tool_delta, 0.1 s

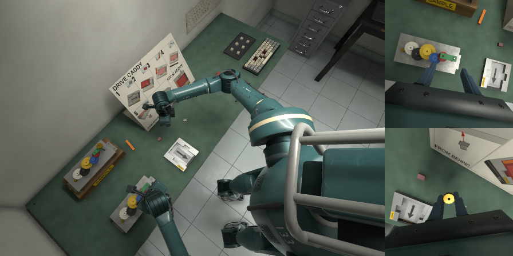R -140 892 432, 1 100 1, -6 -1 100, 24. L -193 828 87, -36 89 27, 59 0 81, 59. Base. Camera 961, -2 91 41, 100 2 0

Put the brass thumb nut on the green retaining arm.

R508474492500500481489 L452503472502497496500 B500500500
